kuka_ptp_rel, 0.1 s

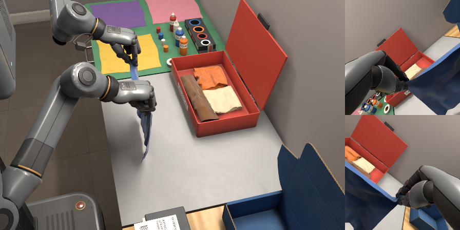R joints -8 41 -40 143 -18 -75 54, 435 -146 260, 28 0 -96, 96 1 28, 0, tips 14 43 124, 24 51 125, 6 45 63, -14 43 56. L joints 47 66 -87 143 -5 -76 97, 443 73 260, 28 -5 -96, -95 15 -28, 0, tips 14 -41 124, 24 -52 125, 6 -44 67, -13 -42 60. Torso joints 791. Base. Camera 300 -844 971, 20 67 -72, 96 -28 1

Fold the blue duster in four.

R: PTP_REL {A1 -0.66, A2 -0.92, A3 0.30, A4 0.07, A5 -0.36, A6 0.12, A7 -0.96}
R: GRIP(0.6)
L: PTP_REL {A1 0.00, A2 -0.09, A3 -0.04, A4 0.07, A5 -0.03, A6 -0.16, A7 0.00}
